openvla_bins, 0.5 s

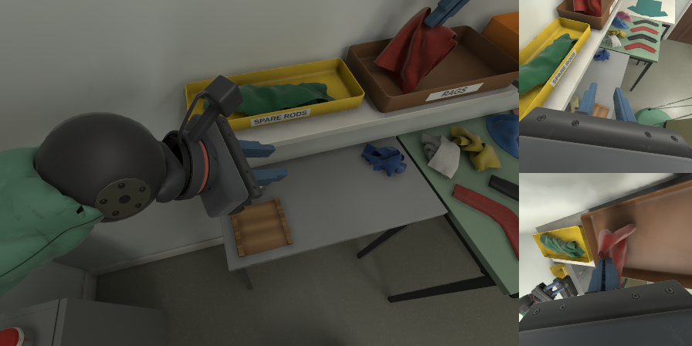R 323 -281 448, -48 55 69, 84 7 53, 3. L 18 -15 352, 68 -5 73, 42 84 -33, 31. Base. Camera 748, -3 -52 -85

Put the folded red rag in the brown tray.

153 130 143 127 125 130 0 128 128 128 128 128 128 71 128 128 128
